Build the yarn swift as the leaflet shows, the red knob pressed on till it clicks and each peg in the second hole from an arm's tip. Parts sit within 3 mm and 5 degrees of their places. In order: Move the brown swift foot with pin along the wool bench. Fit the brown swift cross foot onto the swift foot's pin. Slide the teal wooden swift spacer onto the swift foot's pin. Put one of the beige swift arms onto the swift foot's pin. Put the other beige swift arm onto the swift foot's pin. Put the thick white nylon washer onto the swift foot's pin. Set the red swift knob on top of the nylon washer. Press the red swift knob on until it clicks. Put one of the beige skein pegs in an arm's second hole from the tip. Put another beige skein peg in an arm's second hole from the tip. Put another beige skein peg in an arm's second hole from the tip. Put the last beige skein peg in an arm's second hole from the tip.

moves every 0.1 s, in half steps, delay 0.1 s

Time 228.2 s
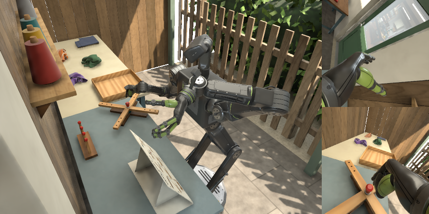C537 R434744611457590509465474590000t521544580i518548625m506543574r490540566l478539560e516747625 L493623406403502477478468592096t515512623i521394624m504394625r487393622l472396602e606631430

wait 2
Rt500500503i499503501
Rt499498518i498517504
Rt497481538i497537503
Rt495458540i498548499
Rt496448524i500541495l501500500
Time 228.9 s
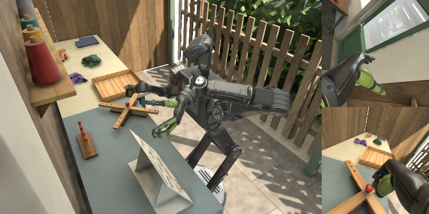C537 R434744611457590509465474590000t520544591i516558627m506543574r490540566l478539560e516747625 L493623406403502477478468592096t515512623i521394624m504394625r487393622l472396602e606631430

hold
hold
Rt499493498
hold
hold
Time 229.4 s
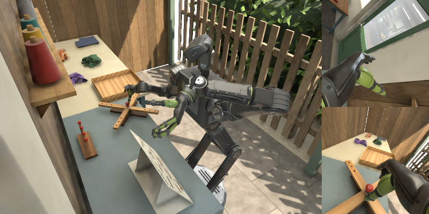C537 R434744611457590509465474590067t516490623i516601625m506543574r490540566l479539560e516747625 L493623406403502477478468592096t515512623i521394624m504394625r487393622l472396602e606631430

Rt500499500
hold
hold
hold
R487508488496496506500t500508501i500493500
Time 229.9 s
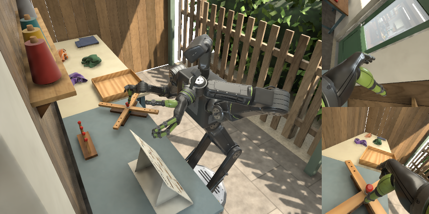C537 R434744611457590509465474590070t515488623i516601625m506543574r490540566l479539560e516747625 L493623406403502477478468592096t515512623i521394624m504394625r487393622l472396602e606631430

R472514477492492514500t500512501i500489500
R462520467491490521500t500513501
R453522460488488526500t500513500i500490499e510510486
R447526456485486527500t500513500i500488500e507510485
R444528453485486527500t500513500i500487500e504512481
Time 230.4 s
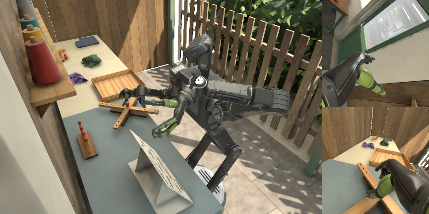C537 R425747603444583499462475589049t515502624i516588625m506543574r490540566l479539560e518749622 L493623406403502477478468592096t515512623i521394624m504394625r487393622l472396602e606631430

R438530449483484524500t500512500i500488500e492512479
R432530445481482518500t500511500i500493500e481510477
R427530444479480512500t500509500i500495500e467506476
R427530442479480508500t500498500i500499500e459504477
R427532442481480505500t500502499i500492499m500500499r500500499l500501499e455502477
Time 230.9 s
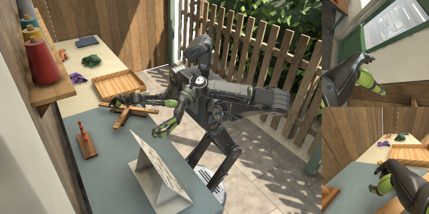C537 R405755586432568474451484586022t515521624i516572625m506543574r490540566l479539560e514752616 L493623406403502477478468592096t515512623i521394624m504394625r487393622l472396602e606630430

R427530444482480505500t500501500i499499500m500501500r501500500l500501500e452500475
R427528442485480501500t500508499i500495499m500500499r500500499l500500499e443496475
R427528442490482495500t500503500i500501500m500500501r500500501l501500501e432490473
R427528442496482489500t500503500i500496500m500499500r500500499l501500500e421482468
R426528441499484487500t500498501i500502501m500500501r500500501e419476462
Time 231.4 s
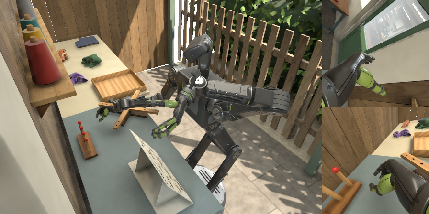C537 R385763569439564454437495577016t515525624i516568625m506543574r490540566l479539559e499752608 L492623406403502477478468592096t515512623i521394624m504394625r487393622l472396602e606631430

R431530443502486489500t500504499i500496499m500500499r500500499
R440534448501488491500t500499500i500502500m500501501r500500501
R457534461500494494500
R473528474m500500501
R488516485
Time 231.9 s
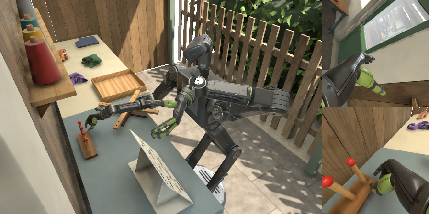C537 R369771556449569449429500571017t515524624i516569625m506544574r490540566l479539559e481746596 L492623405403502477478468592096t515512623i521394624m504394625r487393622l472396602e606630430

hold
R503502501500498500500
hold
R501502502500500500500
hold
hold
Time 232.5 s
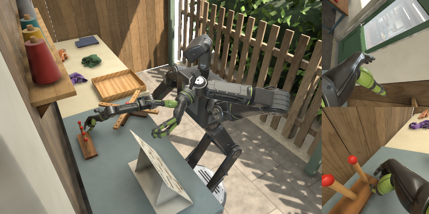C537 R368773555450569449429500570018t515524624i516569625m506543575r490540567l479539559e480746593 L492623406403502477478468592096t515512623i521394624m504394625r487393622l472396602e606631430

hold
hold
R503500501
hold
R503500501
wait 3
R491506488
R481512473
R477512468
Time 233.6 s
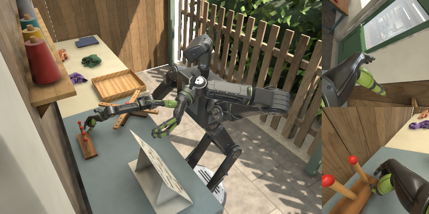C537 R367773554449570449429500570018t515524624i516569625m506543575r490540567l479539559e479746592 L492623406403502477478468592096t515512623i521394624m504394625r487393622l472396602e606631430

R478508476
R489504487
hold
R502500499
hold
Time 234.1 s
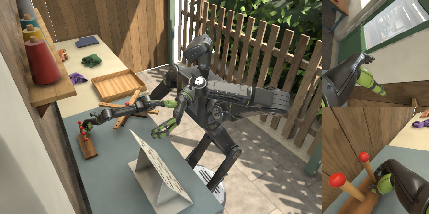C537 R362775548449570449429500570018t515524624i516569625m506543575r490540567l479539559e476744586 L492623405403502477478468592096t515512623i521394624m504394625r487393622l472396602e606631430

hold
hold
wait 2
R501500504t500505500i499496500
R500500504
Ri500496500
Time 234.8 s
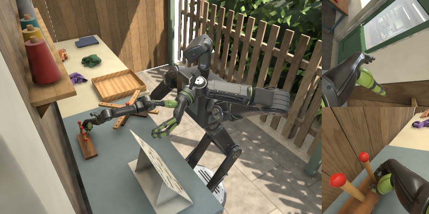C537 R362774549449569449429500570015t515526624i515568625m506543574r490540567l479539559e476744586 L492623405403502477478468592096t515512623i521394624m504394625r487393622l472396602e606631430

Rt500504500i501495500
Ri501495500
Rt500503500i500495500
Rt500503500i500495500
Rt500504500i500495500
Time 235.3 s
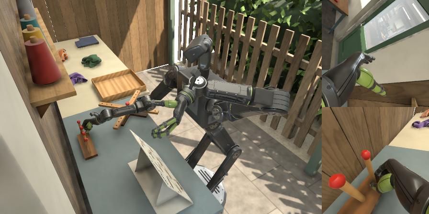C537 R362774549449569449429500570007t515531624i516561626m506543574r490540567l479539559e475744586 L492623405403502477478468592096t515512623i521394624m504394625r487393622l472396602e606631430

Rt500501499i500498499r500500499
Rt500507498i501493497m500500498r500500498l500500499
Rt501512496i502488495m500500497r500500497l500500497
Rt501514496i502487496r500500497
Ri502488496m500500497r500500497l501500497
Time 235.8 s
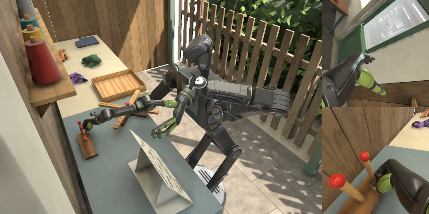C537 R362774549449569449429500570004t515532624i516558625m506543572r490540564l479539557e475744586 L492623405403502477478468592096t515512623i521394624m504394625r487393622l472396602e606631430

Rm500500497r500500497
Rm500500497r500500497l501501498
Rm500500497r500500497l500500498
hold
Rm500500497r500501497l500500498
R501494502
R501486502m500500497l500501498
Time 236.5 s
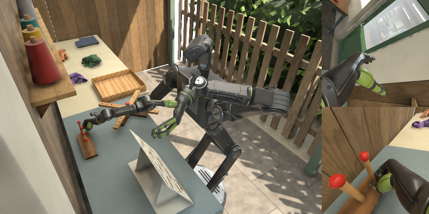C537 R362774549449569449429500570004t515532624i516558625m507544567r491540558l479540553e475744586 L492623405403502477478468592096t515512623i521394624m504394625r487393622l472396602e606631430

R501478502t502514496m500500497r499501499
R501474504
R505464513500502500500
R511460528t502513496m500501499r500501499l500501499e501496532
R523464553500504500500
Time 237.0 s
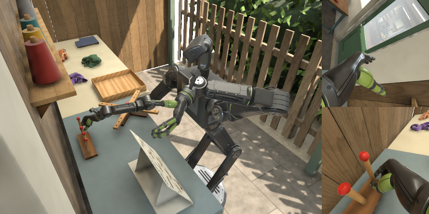C537 R363766550449569449430500571004t515532624i516558625m507544563r490541557l479541551e475743587 L492623405403502477478468592096t515512623i521394624m504394625r487393622l472396602e606631430

R532474578500506500500
R536482589500508500500
R538484593500508500500
R538484593503506501500
R538484593503506501500e538492571
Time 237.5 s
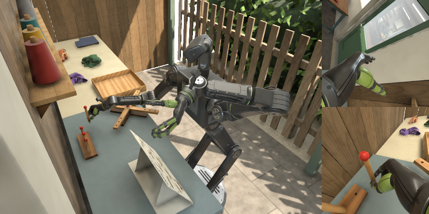C537 R372760572446570453434500575005t515532624i516558625m507545563r490542556l478542551e483745604 L492623406403502478478468592096t515512623i521394624m504394625r487393622l472396602e606631430

R539486592500508500500e540488570
R540486594500508500500e542486565
R538484595500508500500e543484561
R538484593500508500500e543482556
R539484592503508501500e546480553
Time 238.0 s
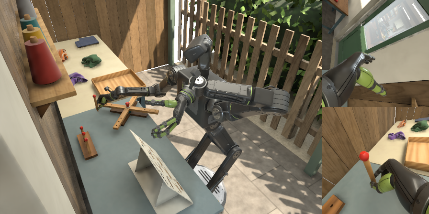C537 R382755598443570457440499580005t515532624i516558625m507545563r490542556l478542551e494742622 L492623406403502478478468592096t515512623i521394624m504394625r487393622l472396602e606631430

R539486592503508501500
R537492586500508500500
R534502577500506500500
R524520553502504499500
R513532527
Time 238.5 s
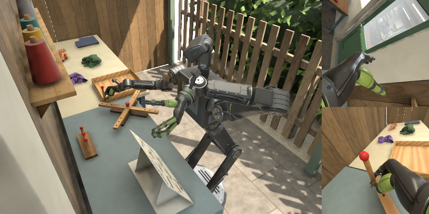C537 R391754621440570461445498583005t515532624i516558625m507545563r490542556l478542551e507737634 L492623406403502478478468592096t515512623i521394624m504394625r487393622l472396602e606631430

R505524509500502500500
R503510501
hold
hold
hold
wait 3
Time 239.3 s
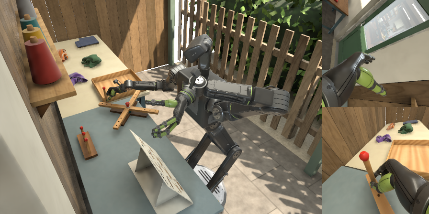C537 R392758623440570462445498584005t515532624i516558625m507545563r490542556l478542551e510738634 L492623406403502477478468592096t515512623i521394624m504394625r487393622l472396602e606631430

hold
hold
hold
R499500498
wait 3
R499506496501500502500
R497510493
R497508493501500502500
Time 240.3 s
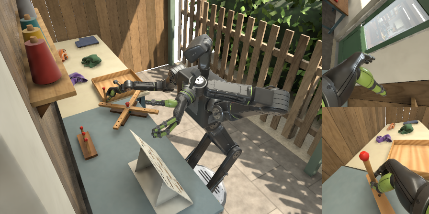C537 R391758622439570462445498584005t515532624i516558625m507545563r490542556l478542551e509739633 L492623406403502477478468592096t515512623i521394624m504394625r487393622l472396602e606631430

hold
R502502499
hold
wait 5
R503502501
R503504503498500501500e503494507
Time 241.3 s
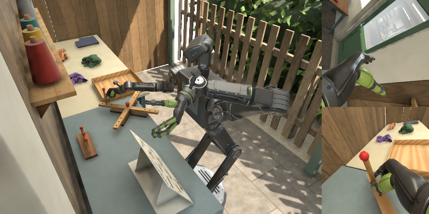C537 R391759622439570462445497584005t515532624i516558625m507545563r490542556l478542551e509740632 L492623406403502477478468592096t515512623i521394624m504394625r487393622l472396602e606631430

R503504501
R502506499
R502506499
R500506500
R500508500
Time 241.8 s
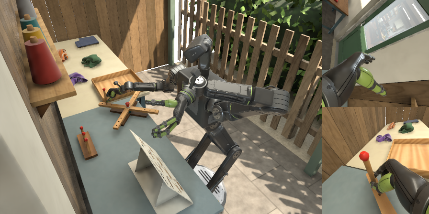C537 R391760622439569462445498584005t515532624i516558625m507545563r490542556l478542551e510739633 L492623406403502477478468592096t515512623i521394624m504394625r487393622l472396602e606631430

R502508499
R502508499
R502508499
hold
hold
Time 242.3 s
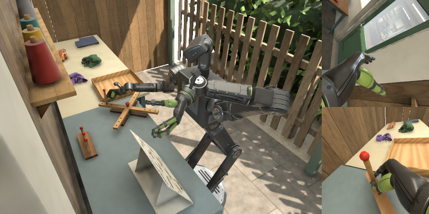C537 R391762622439569462445498584005t515532624i516558625m507545563r490542556l478542551e510740632 L492623406403502477478468592096t515512623i521394624m504394625r487393622l472396602e606631430

hold
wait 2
R501506497
R501510497
R500510500
R500508500
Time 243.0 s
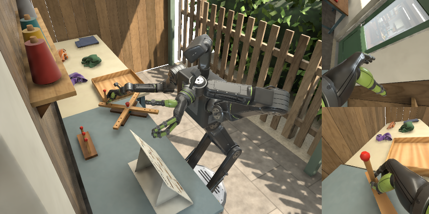C537 R391763622439569462445498584005t515532624i516558625m507545563r490542556l478542551e510740632 L492623406403502477478468592096t515512623i521394624m504394625r487393622l472396602e606631430

R502508499
R502508499
hold
hold
hold
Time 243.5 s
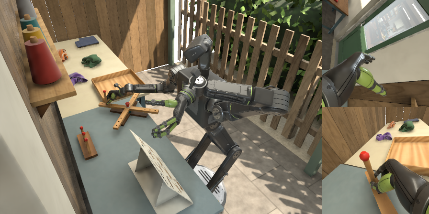C537 R391764622439569462445498584005t515532624i516558625m507545563r490542556l478542551e511741631 L492623406403502477478468592096t515512623i521394624m504394625r487393622l472396602e606631430

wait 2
Rt501507498i501494498
Rt500499500i500499500
Rt500498500i500502500
Rt500496500i500504500
Rt500492500i499510500m500500502r500499502l500499501
Rt500493500i499510500m500497504r500497503l501498505
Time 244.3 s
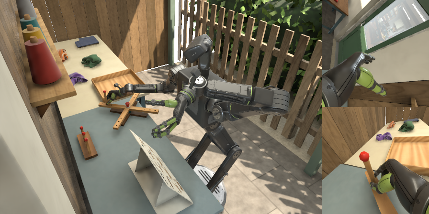C537 R391764622439569462445498584008t515530624i516561625m507545563r490542556l478542551e511741631 L492623406403502477478468592096t515512623i521394624m504394625r487393622l472396602e606631430

Rt500496500i499506500m500500505r500499506l500499504
Ri500502500m500500506l501498504
Rm500500506r500499503l500499504
Rm499500506r500500502l501499504
Rm499499503r500500502
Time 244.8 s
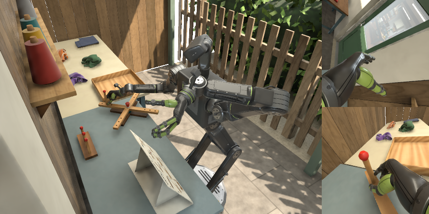C537 R391764622439569462445498584018t515523624i515570625m507544570r490540562l479539556e511741631 L492623406403502477478468592096t515512623i521394624m504394625r487393622l472396602e606631430

Rm500500502r500500502
Rr500500502l500500501
hold
R514498508
R535492519
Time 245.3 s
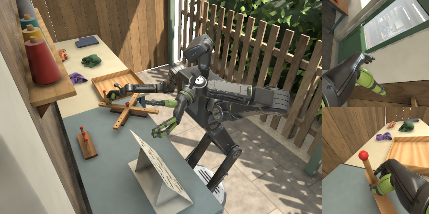C537 R391764622439569462445498584018t515523624i515570625m507543574r490540565l479539559e511741631 L492623406403502477478468592096t515512623i521394624m504394625r487393622l472396602e606631430

R557478519
R575462506e565484524
R576450480e561484520
R562448450500496500500e541492508
R531460424499488498500
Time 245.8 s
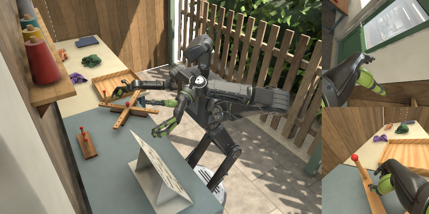C537 R407757624439569462445498584018t515523624i515570625m507543574r490540565l479539560e525738636 L493623406403502477478468592096t515512623i521394624m504394625r487393622l472396602e606631430

R494480406499480498500
R468494399500474500500
R461500397500474500500e437496498
R461502397499474498500
R461500399497474499500
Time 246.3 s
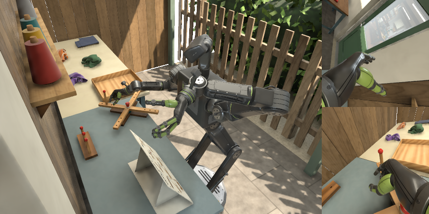C537 R407751599447570452431498573018t515523624i515570625m507543574r490540565l479539560e517739635 L492623406403502477478468592096t515512623i521394624m504394625r487393622l472396602e606631430

R461500399498474501500
R463500397500472500500
R463500397499472498500
R461500399497474499500
R460504400498474501500
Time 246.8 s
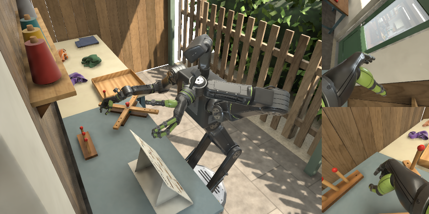C537 R398751573460570441417499555018t515523624i515570625m507543574r490540565l479539560e498738629 L492623406403502477478468592096t515512623i521394624m504394625r487393622l472396602e606630430

R456510401498474501500
R447526424498480501500
R437552458500490500500
R433572481500496500500
R438578483
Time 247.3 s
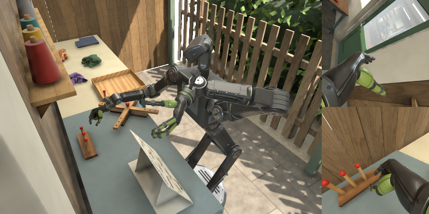C537 R383757549474570434407500536018t515523624i515570625m507543574r490540565l479539560e482739614 L492623405403502477478468592096t515512623i521394624m504394625r487393622l472396602e606630430

R452568480
R470552473
R487532477
R496514489
hold
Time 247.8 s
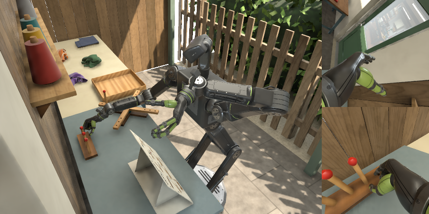C537 R371772543475570433407500536018t515523624i515570625m507543574r490540565l479539560e476740601 L492623405403502477478468592096t515512623i521394624m504394625r487393622l472396602e606631430

hold
hold
R503502501
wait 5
R501502504
hold
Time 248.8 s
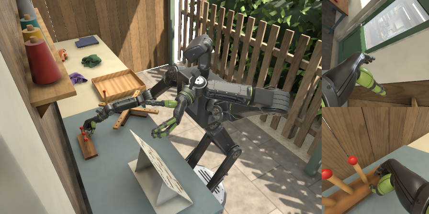C537 R371773543474570433407500536018t515523624i515570625m507543574r490540565l479539560e476740601 L492623406403502477478468592096t515512623i521394624m504394625r487393622l472396602e606631430

hold
hold
R498506484
R494514468
R492514462500498500500
R492510469
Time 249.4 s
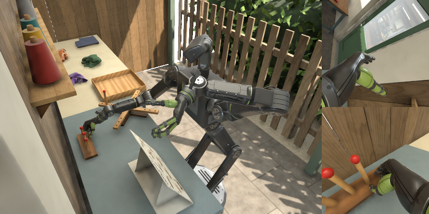C537 R371774540474570433407500536018t515523624i515570625m507543574r490540565l479539560e475741597 L492623406403502477478468592096t515512623i521394624m504394625r487393622l472396602e606631430

R495506481
hold
hold
hold
hold
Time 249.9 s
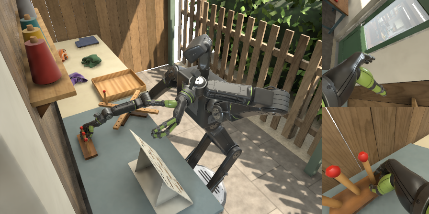C537 R369775535475570433406500535018t515523624i515570625m507543574r490540565l479539560e473740593 L492623406403502477478468592096t515512623i521394624m504394625r487393622l472396602e606631430

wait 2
Rt500504500i500495500
hold
Rt500504500i500495500
Rt500504500i500495500
Ri500495500
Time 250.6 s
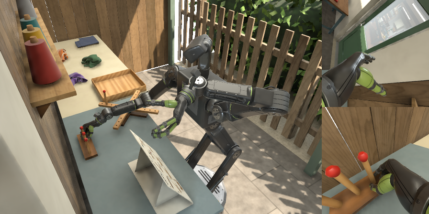C537 R369776535475570433406500535012t515527624i515566625m507543574r490540565l479539560e473740593 L492623406403502477478468592096t515512623i521394624m504394625r487393622l472396602e606631430

Rt500503500i501495500
Rt500504500i501495500
Ri501495500
Rt499500500i500499500
Rt500505499i500494498m500500499l500500499
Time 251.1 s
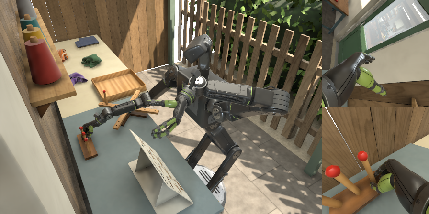C537 R369775535475570433406500535006t515531625i516560626m507543574r490540565l479539560e473740593 L492623406403502477478468592096t515512623i521394624m504394625r487393622l472396602e606631430

Rt501511497i501489496m500500497r500500497l501500498
Rt501515496i502486495l501500497
Rm500500497r500500497
Rt501515495i502486495m500500497r500500497l501501497
Rm500500497r500500497
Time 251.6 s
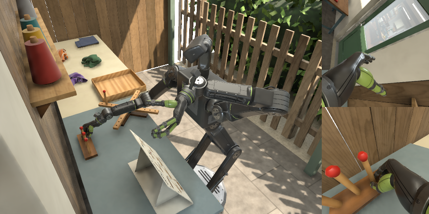C537 R369776535475570433406500535004t515532624i516558625m507543571r490540562l479539557e473740593 L492623406403502477478468592096t515512623i521394624m504394625r487393622l472396602e606631430

Rm500500497r500500497l500500498
Rm500500497r500500497l500500498
R503496501
R503490501m500500497r500501498l500501498
R501482502
